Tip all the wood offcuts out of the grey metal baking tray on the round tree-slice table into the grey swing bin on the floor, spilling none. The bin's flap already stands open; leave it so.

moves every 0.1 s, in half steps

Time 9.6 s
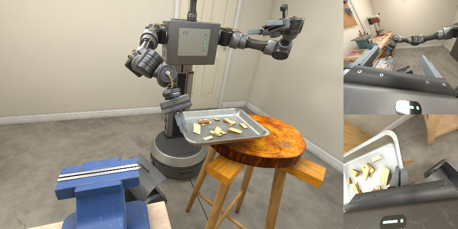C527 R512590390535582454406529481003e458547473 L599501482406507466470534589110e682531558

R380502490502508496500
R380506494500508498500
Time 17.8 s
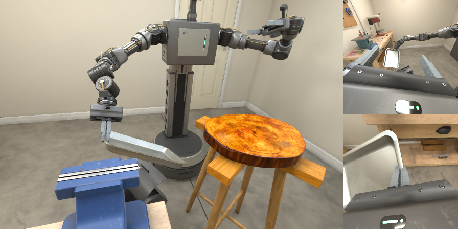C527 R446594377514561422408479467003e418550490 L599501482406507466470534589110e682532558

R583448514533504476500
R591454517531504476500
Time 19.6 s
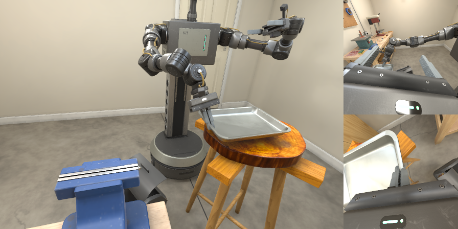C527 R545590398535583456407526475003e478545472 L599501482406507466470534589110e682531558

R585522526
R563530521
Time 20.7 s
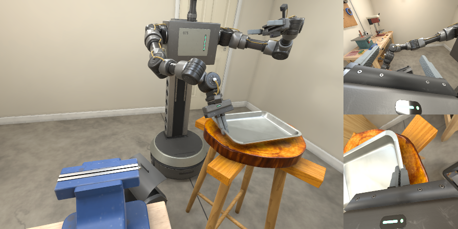C527 R559598402535582456407526475003e488548474 L599501482406507466470534589110e682531558

hold
R500500500
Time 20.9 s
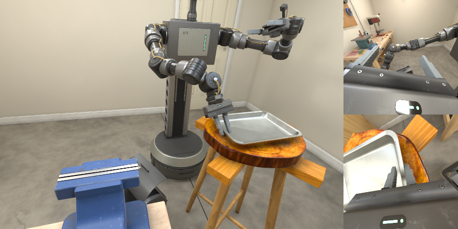C527 R559598402535582455407526475022e488548474 L599501482406507466470534589110e682531558

hold
hold
R496496502
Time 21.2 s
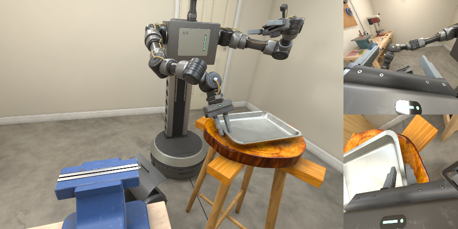C527 R560598402535583455407526475026e488548474 L599501482406507466470534589110e682531558

R490486504502502500500
R484468505502502500540
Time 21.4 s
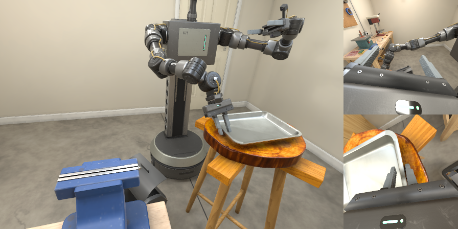C527 R559597403534583456406526476026e487548474 L599501482406507466470534589110e682532558

R478448505500502500540e484490493
R472436497500500500540
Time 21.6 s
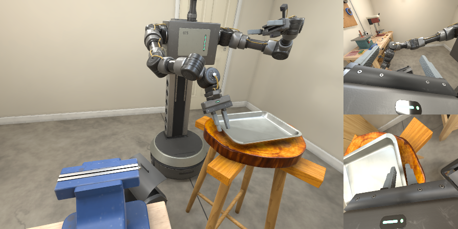C527 R557594403534583456406526477026e486547473 L599501482406507466470534589110e682532558

R467432480500500500540
R464430466500500500540
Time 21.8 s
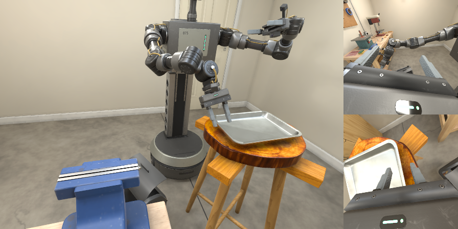C527 R553585402534583455406526477057e484543472 L599501482406507466470534589110e682532558

R466434462502500500540
R472444467502500500540
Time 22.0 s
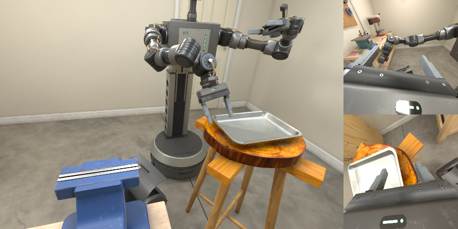C527 R549579398534583456406526477083e484537471 L599501482406507466470534589110e682532558

R479458475500500500527
R487476485
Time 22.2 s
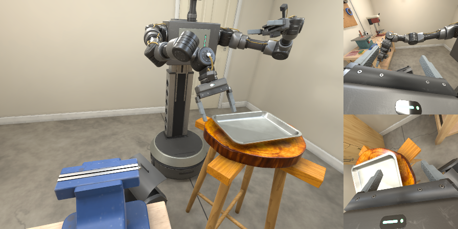C527 R547574395534583456406526477110e484532470 L599501482406507466470534589110e682532558

hold
hold
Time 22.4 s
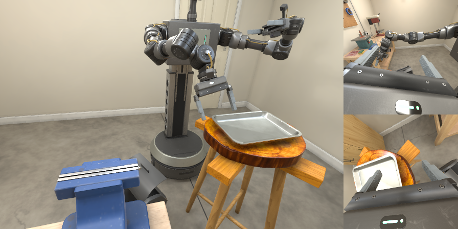C527 R546573394534583456406526477110e484531470 L599501482406507466470534589110e682532558

hold
hold
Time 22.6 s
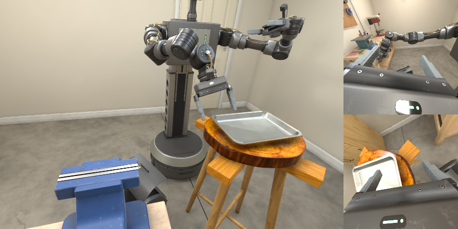C527 R546573394534583456406526477110e484531470 L599501482406507466470534589110e682532558

hold
hold
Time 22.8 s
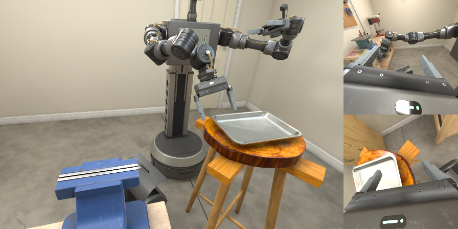C527 R546573394534583456406526477110e484531470 L599501482406507466470534589110e682532558

hold
hold
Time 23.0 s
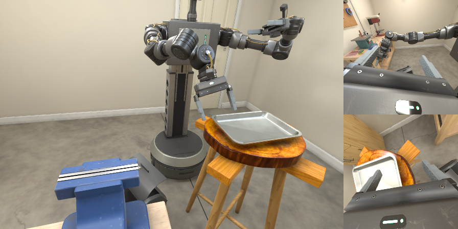C527 R546573394534583456406526477110e484531470 L599501482406507466470534589110e682532558

hold
hold
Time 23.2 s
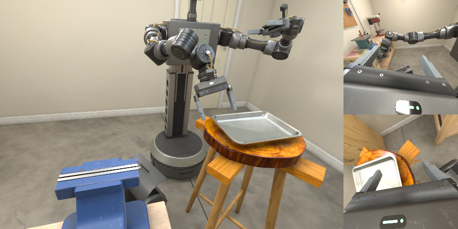C527 R546573394534583456406526477110e484531470 L599501482406507466470534589110e682532558

done
